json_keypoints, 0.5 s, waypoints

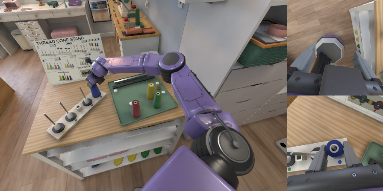R 740 -208 122, 58 19 -79, 31 -95 0, 40. L 427 278 228, 0 0 -100, 56 -83 0, 94. Base. Camera 109 -53 641, 50 -45 -74, -67 -74 0
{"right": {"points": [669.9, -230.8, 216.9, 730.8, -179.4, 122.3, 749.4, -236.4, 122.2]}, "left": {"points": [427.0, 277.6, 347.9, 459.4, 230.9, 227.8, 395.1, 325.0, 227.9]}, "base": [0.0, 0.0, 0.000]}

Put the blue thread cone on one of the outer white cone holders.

{"right": {"points": [669.5, -230.8, 217.0, 728.3, -172.9, 122.5, 751.1, -243.0, 122.4]}, "left": {"points": [426.7, 277.5, 347.8, 459.1, 230.9, 227.7, 394.8, 325.0, 227.9]}, "base": [0.2, 0.0, 0.000]}
